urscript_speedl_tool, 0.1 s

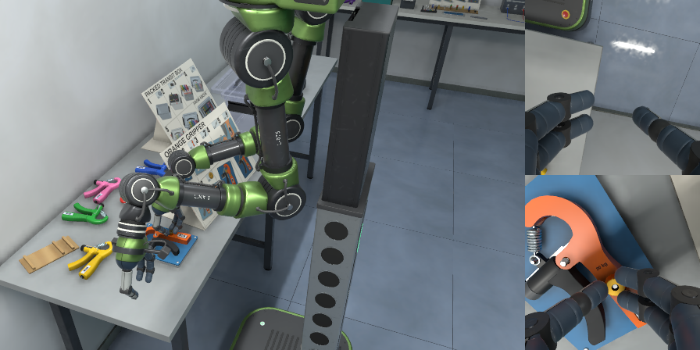R -271 984 1094, 2 100 1, 74 -3 67, 6, tips 0 -12 145, 12 11 146, -12 11 147. L -264 812 715, 1 100 2, -22 2 -98, 33, tips 0 26 146, 12 -24 146, -12 -24 146. Base. Camera 1035, 1 57 82, 100 -3 0

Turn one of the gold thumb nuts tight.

speedl(in_tool([0.000, 0.000, 0.000, 0.00, 0.00, 0.00]), a=5) # right
rq_move(255) # right
set_thumb([0.000, 0.000, 0.000]) # right
set_index([0.000, 0.000, 0.000]) # right
set_middle([0.000, 0.000, 0.000]) # right
speedl(in_tool([0.000, 0.000, 0.000, 0.00, 0.00, 0.00]), a=5) # left
rq_move(189) # left
set_thumb([0.000, 0.000, 0.000]) # left
set_index([0.000, 0.000, 0.000]) # left
set_middle([0.000, 0.000, 0.000]) # left
set_base([0.000, 0.000, 0.00])
